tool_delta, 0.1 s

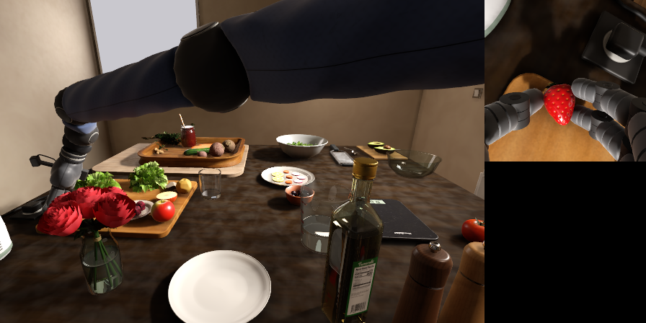R -559 359 658, -50 87 0, -29 -16 94, 26, tips 0 -33 175, 15 15 177, -15 15 178. Camera 1334, 0 31 95, 100 1 0

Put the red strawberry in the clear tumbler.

R503506486499499499496t500502500i500499500m500499499
